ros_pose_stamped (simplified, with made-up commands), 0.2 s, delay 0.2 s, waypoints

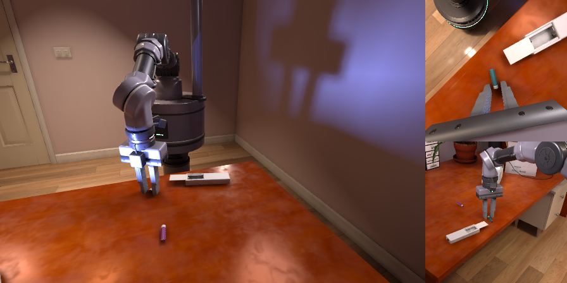R 564 310 764, -8 -2 -100, -25 97 0, 24. Camera 963 692 1126, -84 -39 -38, -43 90 1
pose: {position: {x: 0.5638, y: 0.3104, z: 0.7642}, orientation: {x: 0.125, y: -0.991, z: 0.007, w: 0.042}}
gripper: {position: 0.0235}

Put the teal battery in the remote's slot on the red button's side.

pose: {position: {x: 0.5639, y: 0.3104, z: 0.7652}, orientation: {x: 0.122, y: -0.992, z: 0.001, w: 0.046}}
gripper: {position: 0.0189}
